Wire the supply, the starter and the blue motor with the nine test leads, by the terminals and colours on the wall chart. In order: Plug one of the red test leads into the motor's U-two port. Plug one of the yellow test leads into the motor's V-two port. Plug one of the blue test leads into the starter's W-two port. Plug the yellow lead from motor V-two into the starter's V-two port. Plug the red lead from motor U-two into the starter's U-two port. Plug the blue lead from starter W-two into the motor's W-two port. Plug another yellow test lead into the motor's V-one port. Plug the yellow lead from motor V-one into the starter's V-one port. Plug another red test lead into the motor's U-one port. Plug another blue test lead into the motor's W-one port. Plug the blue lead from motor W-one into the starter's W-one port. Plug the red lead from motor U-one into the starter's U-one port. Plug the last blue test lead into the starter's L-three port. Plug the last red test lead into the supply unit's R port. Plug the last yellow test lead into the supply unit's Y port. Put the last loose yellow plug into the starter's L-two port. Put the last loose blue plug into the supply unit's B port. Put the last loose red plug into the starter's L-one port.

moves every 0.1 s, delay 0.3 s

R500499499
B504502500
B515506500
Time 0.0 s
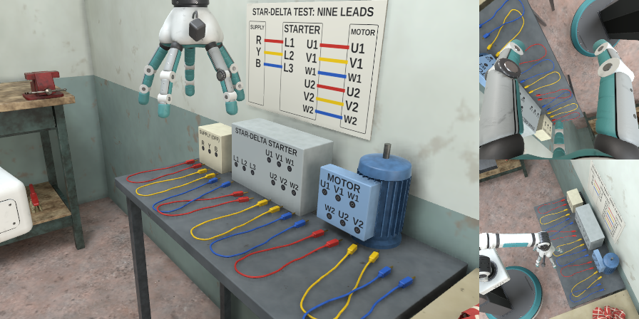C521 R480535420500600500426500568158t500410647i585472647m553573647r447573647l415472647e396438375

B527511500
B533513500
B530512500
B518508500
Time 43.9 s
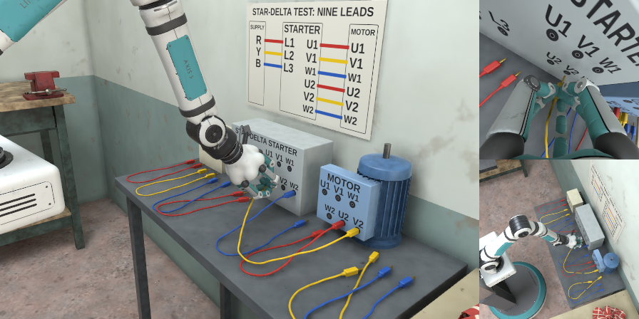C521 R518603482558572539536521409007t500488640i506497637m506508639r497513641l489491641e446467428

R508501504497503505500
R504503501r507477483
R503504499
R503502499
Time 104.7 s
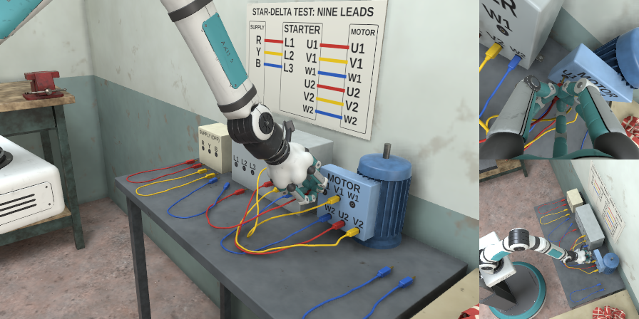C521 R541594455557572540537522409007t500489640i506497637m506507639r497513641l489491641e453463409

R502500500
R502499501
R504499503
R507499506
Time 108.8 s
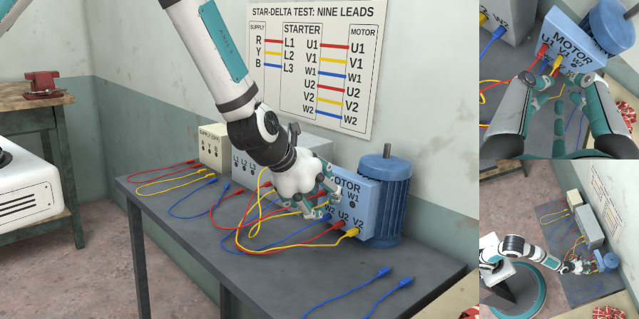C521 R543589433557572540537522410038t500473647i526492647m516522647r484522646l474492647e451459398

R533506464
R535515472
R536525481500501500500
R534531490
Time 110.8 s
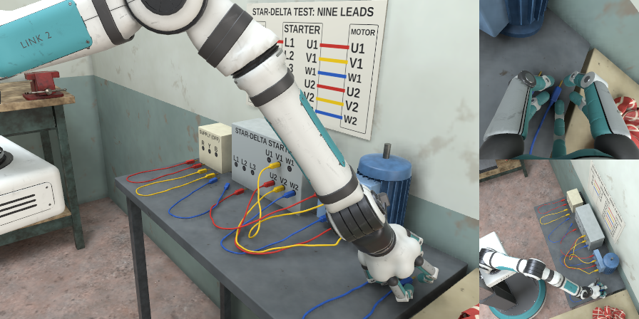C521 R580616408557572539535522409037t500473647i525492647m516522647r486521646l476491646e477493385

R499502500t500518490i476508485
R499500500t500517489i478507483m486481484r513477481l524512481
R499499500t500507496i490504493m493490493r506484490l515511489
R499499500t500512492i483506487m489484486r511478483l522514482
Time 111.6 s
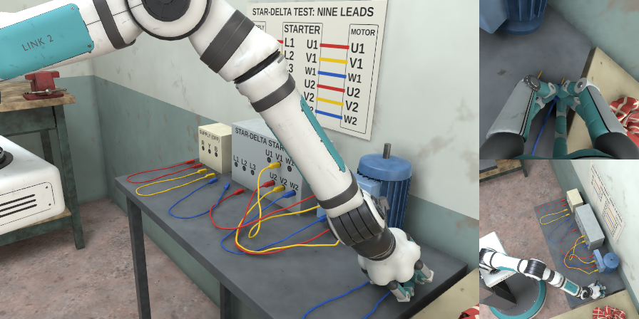C521 R580618408557572539535521409007t500489640i506497638m506508639r496513641l489491641e478495385

R483477494
R476473498
R470472507
R466473518
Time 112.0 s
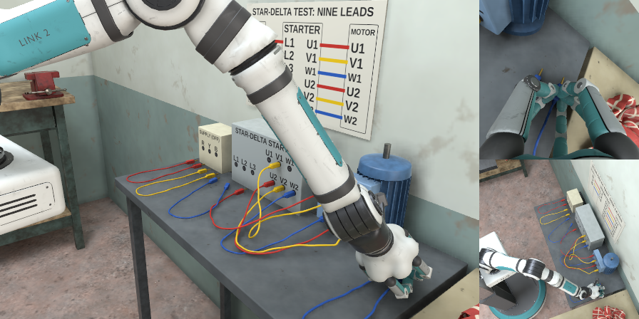C521 R577614407557572539535521409007t500489640i506497638m506507639r497513641l489491641e477492384

R465476528r509478482
R466478533
R468480536
R469480537
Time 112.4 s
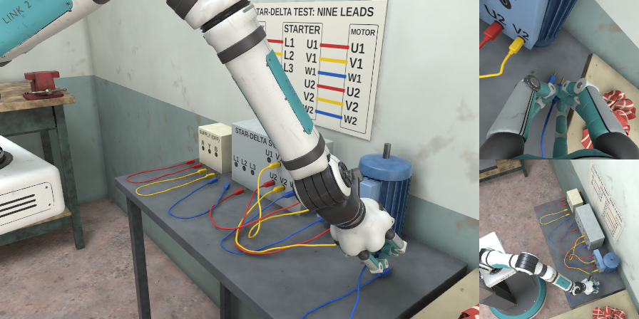C521 R563602413558572539535521409007t500489640i506497638m506507639r497513641l489491641e467474388

R475483536
R484487533
R495493527
R505500519
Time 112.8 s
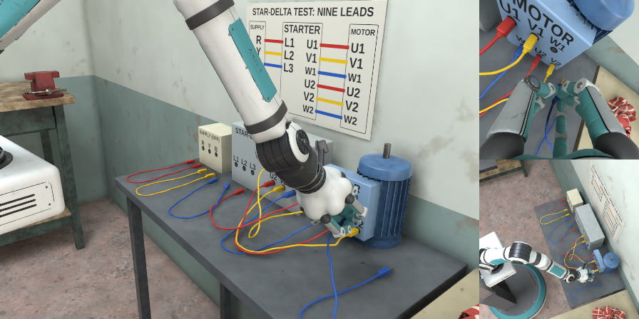C521 R551594429558572539535521409007t500489640i506497638m506507639r497513641l489491641e458464396

R509503511r508478482
R505502504
hold
hold
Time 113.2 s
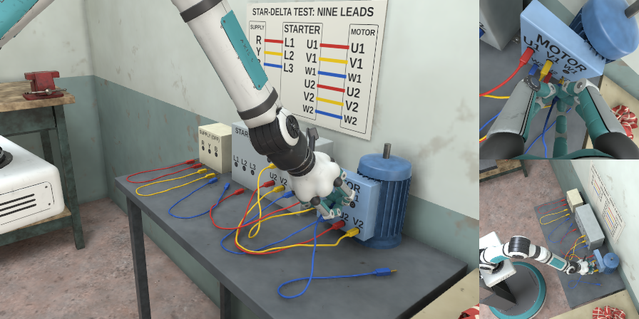C521 R551593438557572539535521409007t500489640i506497638m506507639r497513641l489491641e457464400

hold
R502500502500501500500
R505500503500502500500
R505502503
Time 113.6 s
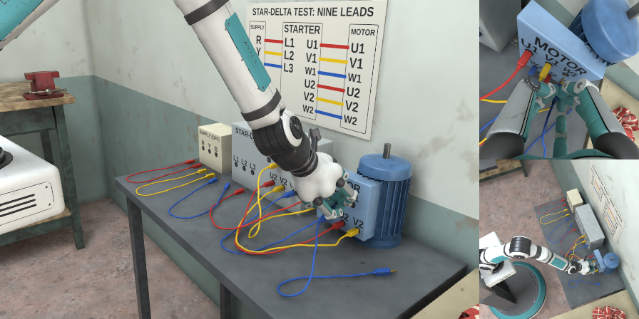C521 R552593438557572539535521409007t500489640i506497638m506507639r497513641l489491641e458465400

R503503501500501500500
R502503499
R502502499
R502501500
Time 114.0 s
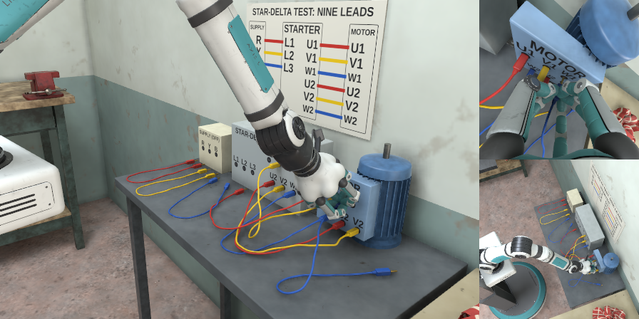C521 R554594439558572538533521408007t500489640i506497638m506507639r497513641l489491641e459466401

R502499502
R502499502
R502499502
R502499502
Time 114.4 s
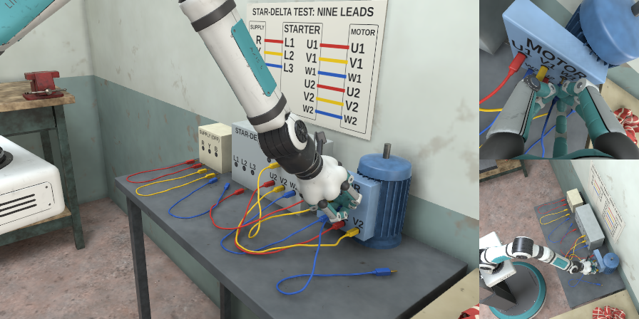C521 R555595439558572537533521408007t500489640i506497638m506507639r497513641l489491641e460468402

Rr507477483
hold
hold
R503499502
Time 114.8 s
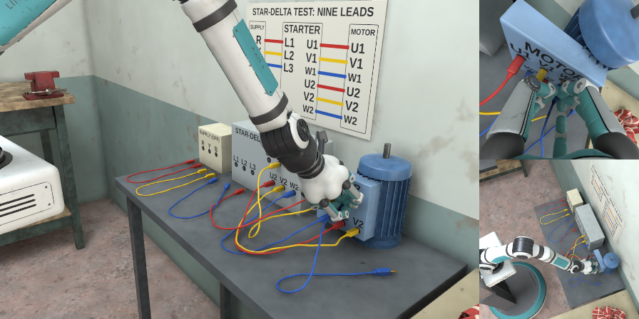C521 R556595440558572537533521408007t500489640i506497638m506507639r497513641l489491641e460468402

R506499505
R508499506501500499500
R508498506502500498500r508477482
R507499505t500512492
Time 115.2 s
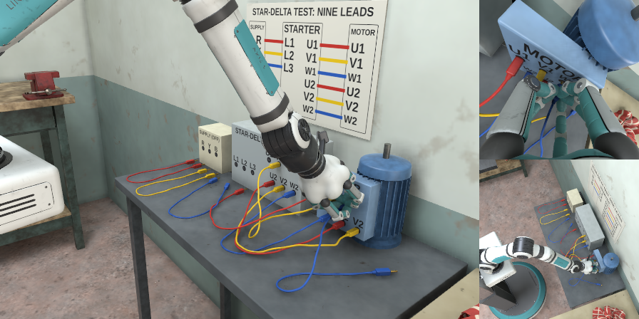C521 R557596441558572537533521408007t500489640i506497638m506508638r496513641l489491641e461469402

Rr510478482
R501499501500500500500m489484486
R498498499499500500500
R497498498
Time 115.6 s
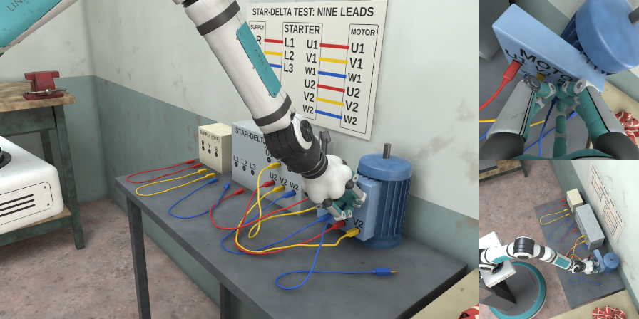C521 R558596442559572538533522408007t500489640i505497637m505508638r496513641l489491641e461470403

hold
hold
Rt500506496i492503494m494491493r505488492l512507492
R498499499500500501500t500501500i499500500m499500500r500499500l501500500
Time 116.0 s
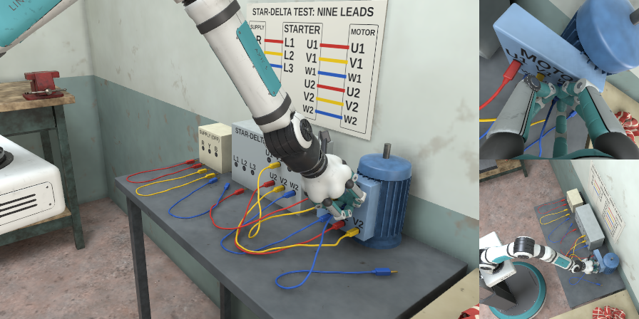C521 R558595441558572538533521408007t500489640i505497638m506508639r497513641l489491641e461469403

Rt500499500i501500500m500501500r499500500l499500500
R498499499m500501500r500500499
R498499499t500500499i500500499m500500499r500500499l500500499
Rt500496500i505499501m502503501r497502500l496500500
Rt500489503i514496505m507510504r492506503l489500503
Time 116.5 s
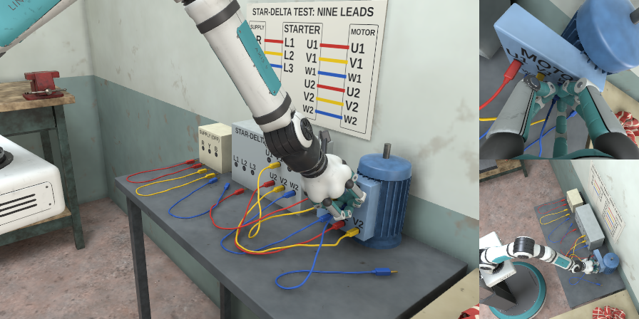C521 R557595441558572538533522408011t500487641i507497639m507509640r496515642l488491642e461469402

Rt500487504i517495506m509512505r491508503l488499503
Rt500489504i520494507m508511505r490507503l489500503
Rt500493503i522494508m505507504r493504503l493500503
R501497501i523493508r496502502l495501502
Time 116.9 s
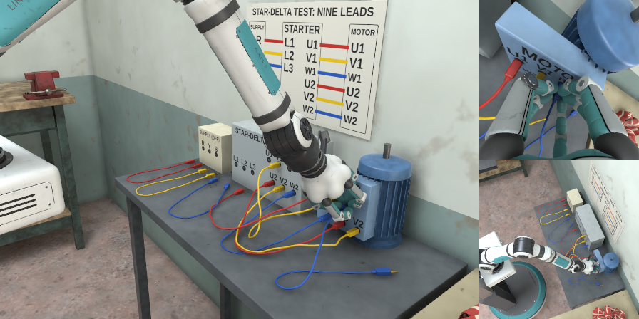C521 R557596441558573537533522408019t500482642i510496639m509512641r493517643l484490643e461469402

R501497501i525493508m502502501r498501501l497500501
R500497500t500498501i526493507
R499496499t500497501i527493506m501501500
R497495498i526493505
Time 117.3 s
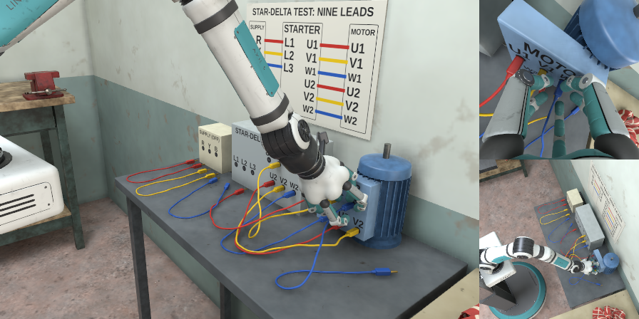C521 R556596440558573537532522408042t500471646i518494643m517523646r483524646l472490646e461469402

R495495497i523493504
R492491495t500503500i501499501m498498500r502497500l503501500
R489485493t500504498i491502497m497496498r503495498l505502498
R486484484500503500500t500513494i473508489m489486492r510485492l517506492
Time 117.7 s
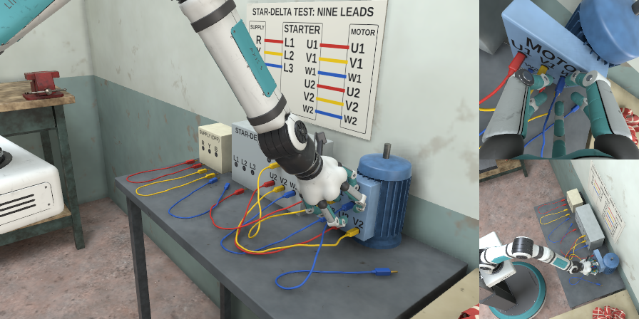C521 R554596439558572537532522408045t500469647i530491647m518524646r482524647l471490646e460468401

R484489472500508500500t500521489i464511480m482476483r517476483l528509483
R493495464500513500500t500497502i501499501m502503502r498503502l497499502
R511500460500516500500t500492506i510497507m507509507l489496507
R526508466500517500500t500488507
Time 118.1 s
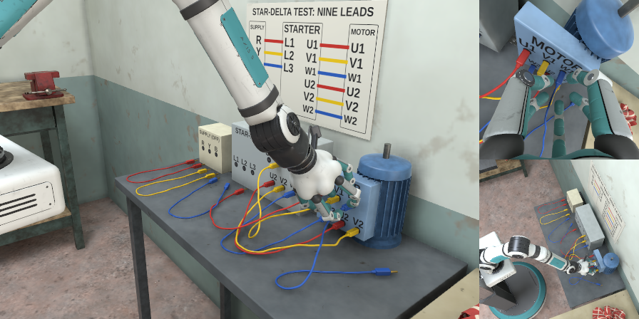C521 R550591435559572537531522407034t500474645i527492645m514520644r486519645l477492644e456463399

R531518479500516500500
R530526490499515500500i502499501
R526530498499514499500l499500500
R522532504500513499500
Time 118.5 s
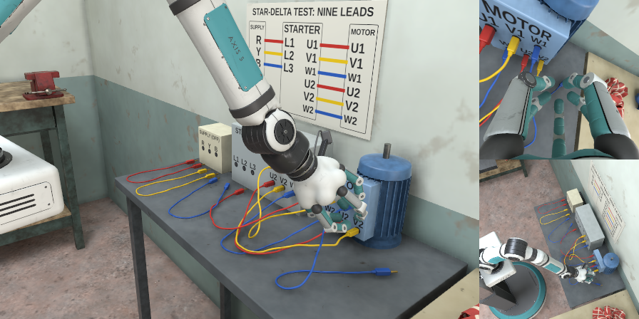C521 R554591419565572524510522403034t500474647i524493646m514519646r486520646l477492646e456462396

R516530504500510499500m500501500
R511525503
R505516501
R501506500
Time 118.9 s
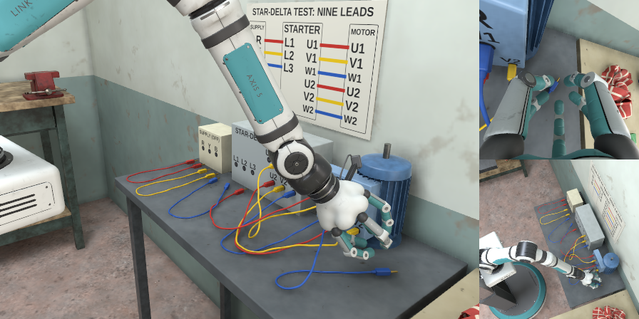C521 R566604417569572510490522403038t500473647i525492647m515521647r484522646l475492647e466475400

hold
hold
R500500500
R502505499
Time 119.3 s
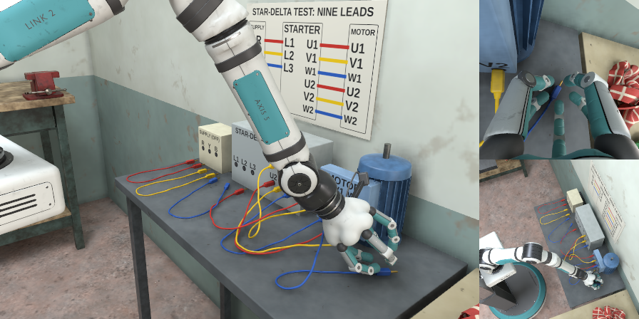C521 R569611418569572506486522403038t500473647i525492647m515522647r484522646l475492647e470482402

R504510497499501501500
R504511497
R503510499t500502500i498501500m499498500r501499500l502501500
R501505500t500502499i498501499m499498499l501501499
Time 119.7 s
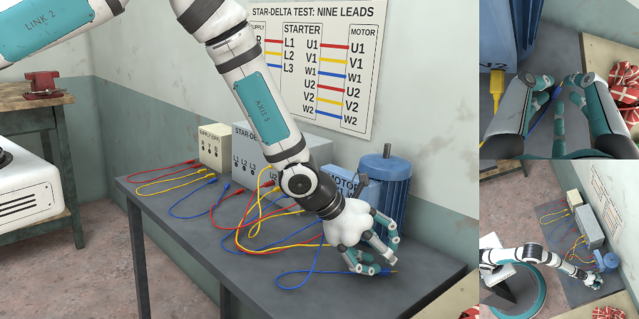C521 R570612418569572507486522403038t500473647i525492647m515522647r484522646l475492647e471483402

R499503500t500507497i490503496m494492496r504493497l508503497
R499503500t500515492i479507489m487482489r511484490l518507490
Rt500517492i477507487m486481487r512481488l521508488
R500500500t500518490i476508483m485479483r514478483l524510483
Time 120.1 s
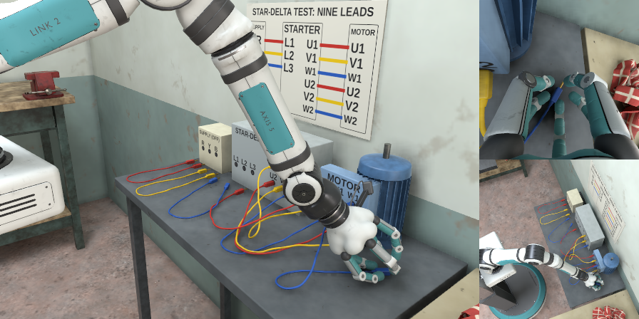C521 R571616417569572505485521403035t500474647i524492647m515521647r486521646l477492646e473486402

R499499499i485505489m490486488r509481486l519511486
R499500499t500504498i494503496m495493495r504488493l511509493
Rt500510493i486505489m489485487r509480485l520513484
Rt500512492i484506487m488483485r510478483l521513482
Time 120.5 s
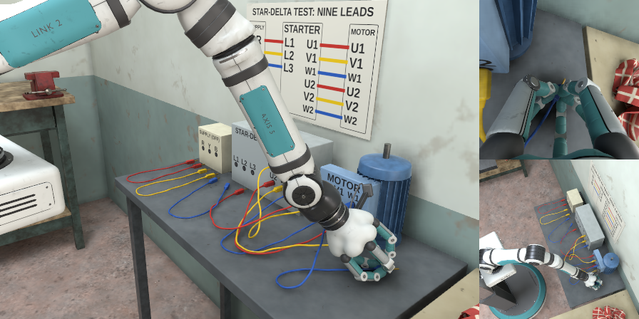C521 R571618417569572505485521403008t500488640i507497638m506508639r495513641l488491641e473487402

R498497500t500512491m488483484r510478482
R492489499
R485479499
R479471497500498500500
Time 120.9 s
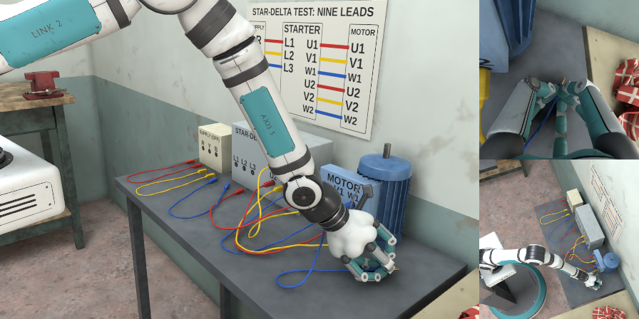C521 R571618417569572505485521403007t500489640i506497638m506508639r496513641l489491641e473487402

R476465496500497500500
R472461497500495500500
R469461501500493500500
R467468513500492500500
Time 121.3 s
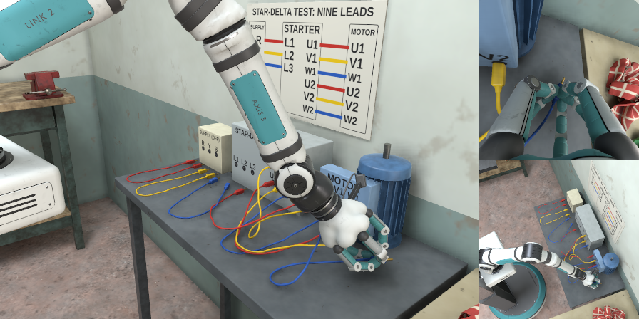C521 R566610417569572506487521403007t500489640i506497637m506508639r497513641l489491641e469479401

R466478526500491500500
R466487536500491500500
R467492540500491501500
R468494541500492501500
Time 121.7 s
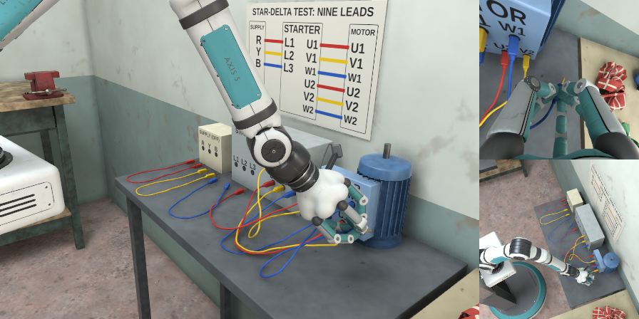C521 R553595418568572512496521402007t500489640i506497637m506508639r497513641l489491641e457464399

R468494541501492500500
R468494541501491500500l521513482
R468494541500491500500
R469494541500491500500
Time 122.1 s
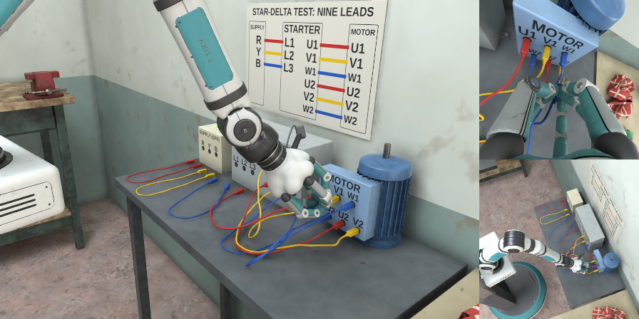C521 R540591435566572521508521402007t500489640i506497637m506508639r497513641l489491641e449458405

R468495541501492500500
R470494540501492500500
R474495538500492501500
R490496536500492501500r508478482
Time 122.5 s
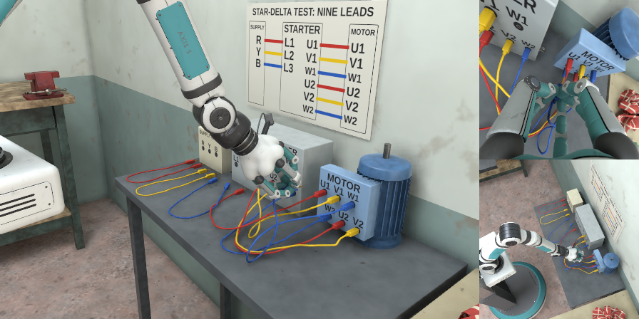C521 R526589453563572529520521404007t500489640i506497637m506508639r497513641l489491641e442455411

R506498533500493500500
R515502524
R515503516501498500500r508478483
R509502507
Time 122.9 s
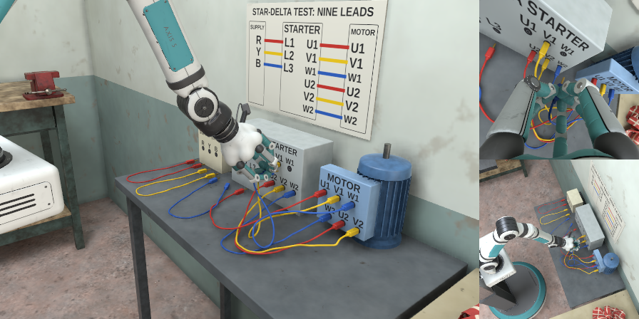C521 R516587470559572536531521407007t500489640i506497637m506508639r497513641l489491641e437454417

hold
hold
hold
R503500500
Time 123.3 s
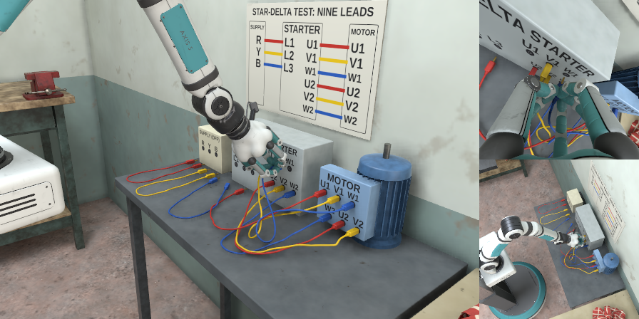C521 R522588479558572538535521409007t500489640i506497637m506508639r497513641l489491641e440458420

R505500501
R505502500
R504503499
R503503499
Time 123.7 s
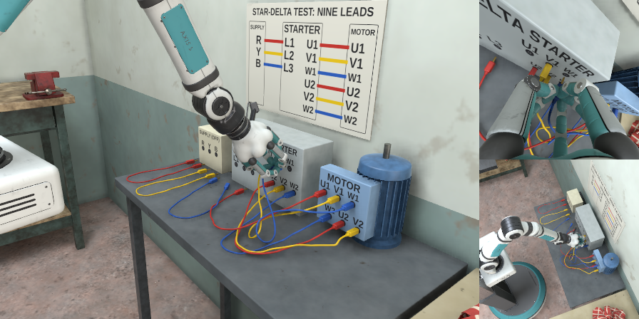C521 R522588479558572539535521409007t500489640i506497637m506508639r497513641l489491641e441459420

R502502500
R502501500
R503500501
R505499503
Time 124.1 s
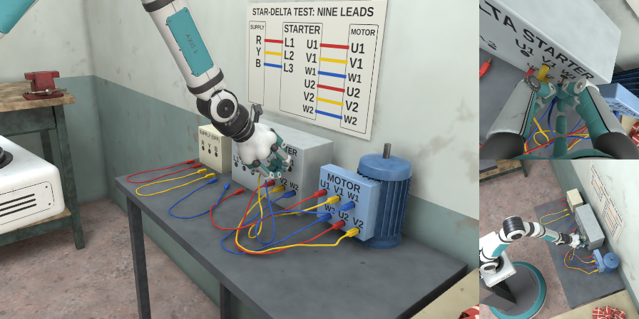C521 R524590479558572539535521409007t500489640i506497637m506508639r497513641l489491641e442460421

R508499505r507478483
R510499507
R510499507
R509498506t500511492m488484485
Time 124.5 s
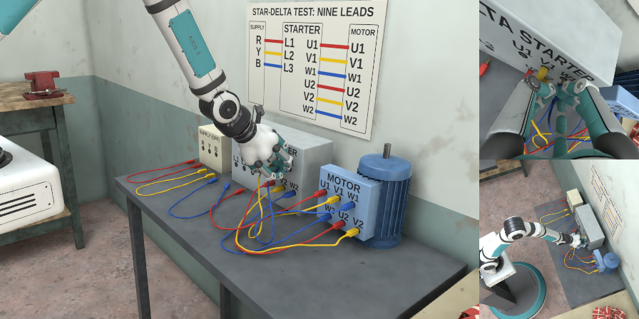C521 R525590480557572539535521409007t500489640i506497637m506508639r497513641l489491641e443461421

R505499503
R501498500501500499500r510479482
R498498497
R497499497
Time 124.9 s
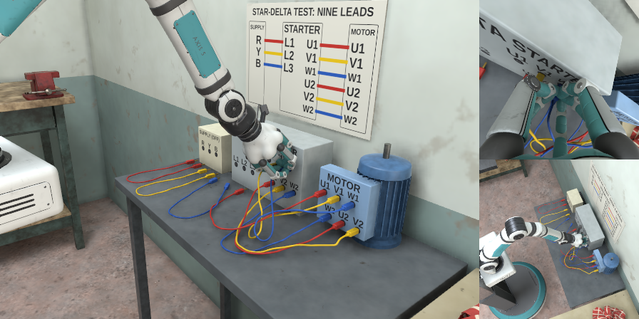C521 R528591482557573538535521409007t500489639i505498637m506508639r496513641l489491641e445462422

hold
hold
Rt500506496i492503494m493491493r505488492l511507492
R498499497t500501500i499500500m500499500r500499500l501500500
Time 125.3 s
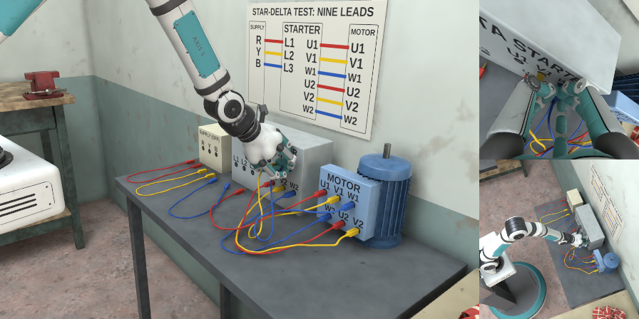C521 R528590481558572539535522409007t500489640i505498637m506508639r497513641l489491641e444462422

Rt500499500i501500500m500501500r500501500l499500500
hold
Rt500497500i504499501m502503500r497502500l497500500
R499499499t500490503i513496505m506509503r492506502l490500502
Rt500487505i517495507m508512505r490508504l486499504
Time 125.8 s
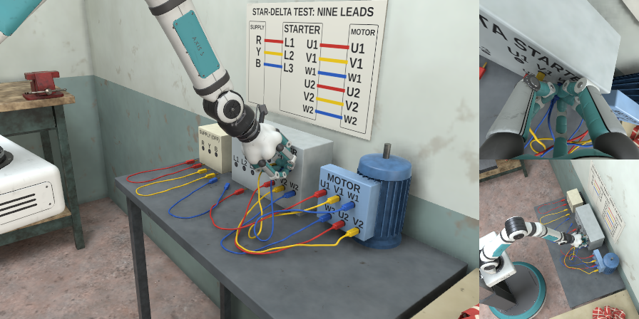C521 R527590481558572539535522409011t500487641i507497639m507509640r496515642l487490642e444462422

Rt500488504i516495506m508511505r490507504l486500504
Rt500492503i518495506m506508504l489500504
Ri519495506r496502501l491501502
Ri521494507r498502501l493500502
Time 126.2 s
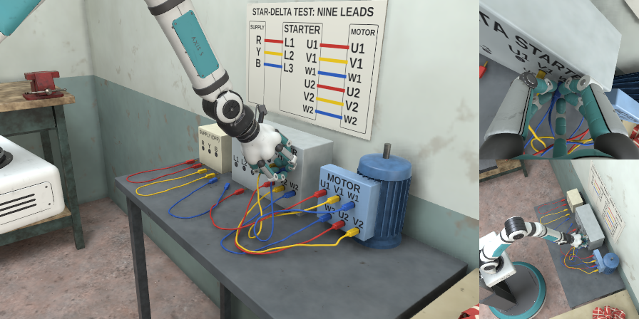C521 R527591481558572539535521409026t500478643i514495641m512516643r490520644l480490643e444462422

R501497500t500498500i522493506l495500501
R500497499t500498501i524493507r499501500
R499497498t500497501i524493506m500501500l499500501
R497496497i522493505
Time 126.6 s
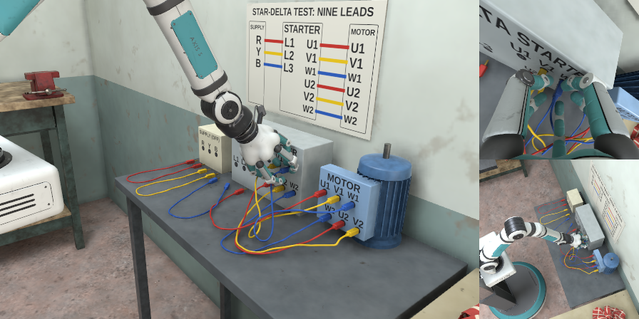C521 R526591480558572539535521409042t500471646i518494643m517524646r483524646l469491647e444462422

R495495496i520494504l501500500
R493491494t500503500i499500500m498497500r502497500l505500499
R489485491t500503499i493502497m498497499r501497499l507501497
R481484490500499500500t500512495i476507490m491487493r509487493l519505492
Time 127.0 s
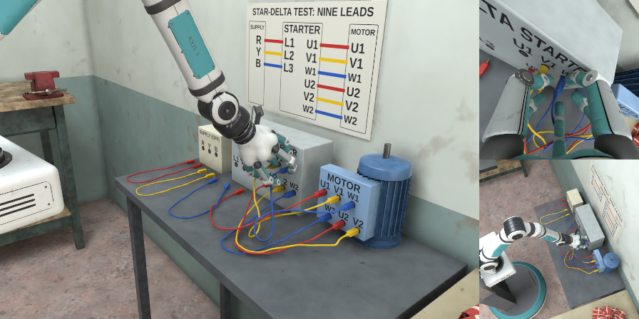C521 R524591479558572539535522409044t500470647i531490648m518524647r482525646l467491648e443461421

R471488492500498500500t500521489i466511482m483477484r516477484l530509483
R467494502500497500500t500499501i501499501m501501502r499502502l498499502
R467497518500496500500t500493504i508497506r494508506l490497506
R468500531500496501500
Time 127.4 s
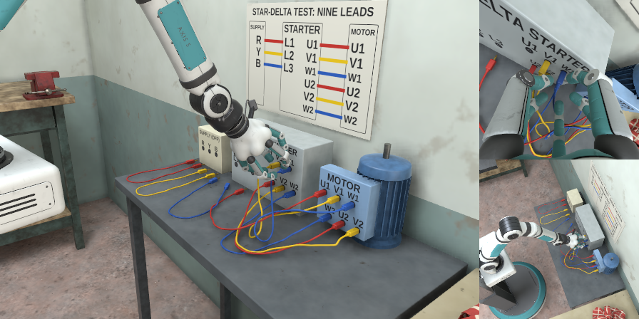C521 R519586476558572539535522409036t500473646i528491646m515521645r485521645l475492645e438456418

R469501536500496501500l493498503
R474505537500496500500
R479514537500496500500m501501500
R487526534500495500500
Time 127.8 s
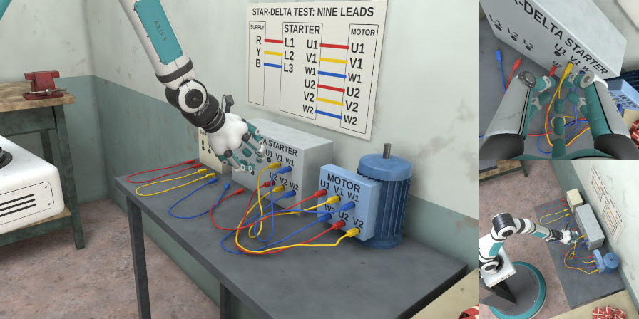C521 R505584483555572542540522411033t500474646i524492646m514519646r485520646l476492646e431453420

R495535529500495500500
R499538524500496500500
R501538520501497500500
R502533515501497500500
